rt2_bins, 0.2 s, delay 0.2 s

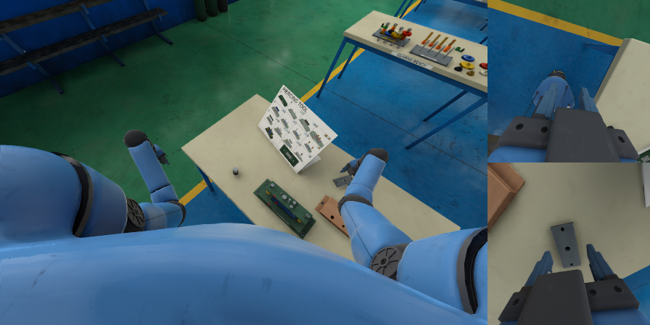R 529 -493 52, -1 1 -100, 92 40 0, 68. L 394 478 145, 0 0 -100, 85 -52 0, 44. Base. Camera 95 9 875, 46 8 -88, 16 -99 0

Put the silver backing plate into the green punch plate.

0 128 128 128 128 128 128 71 128 128 128 128 128 128 135 128 128 128
